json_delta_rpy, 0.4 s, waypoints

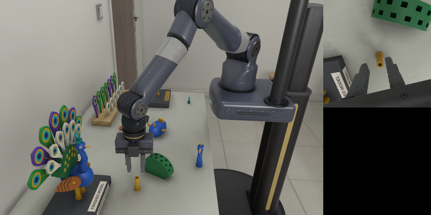R 434 435 842, 0 0 -100, -100 -8 0, 32. Base. Camera 297 1065 1392, 8 -88 -46, -100 -9 0

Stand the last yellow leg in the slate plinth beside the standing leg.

{"arm": {"position": {"x": -3.8, "y": 10.6, "z": -40.4}, "rotation": {"roll": 0.0, "pitch": 0.0, "yaw": 0.5}}, "base": {"forward": 0.2, "left": 0.1, "turn_left": 0.0}}
